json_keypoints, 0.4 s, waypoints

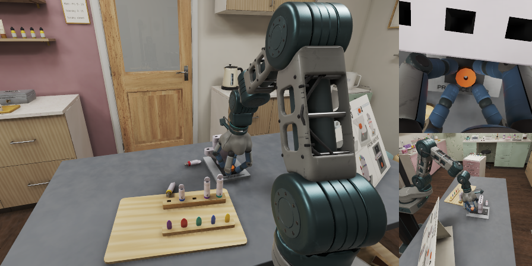R 624 13 901, 20 0 -98, -59 -80 -13, 36, tips 0 -28 157, 28 0 158, 0 27 157, -28 0 158. Base. Camera 35 297 1322, 88 -25 -41, -27 -96 0
{"arm": {"points": [599.5, 12.7, 1018.5, 640.2, 35.5, 904.4, 607.0, -9.1, 897.4], "thumb": [0.0, -27.7, 157.4], "index": [27.7, 0.0, 157.6], "middle": [0.0, 27.5, 157.3], "ring": [-27.8, 0.0, 157.6]}, "base": [0.0, 0.0, 0.000]}

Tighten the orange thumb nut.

{"arm": {"points": [599.9, 12.8, 1018.5, 636.7, 30.7, 903.6, 611.1, -3.8, 898.2], "thumb": [0.0, -23.3, 157.6], "index": [24.8, 0.0, 157.2], "middle": [0.0, 18.7, 157.3], "ring": [-26.1, 0.0, 157.8]}}
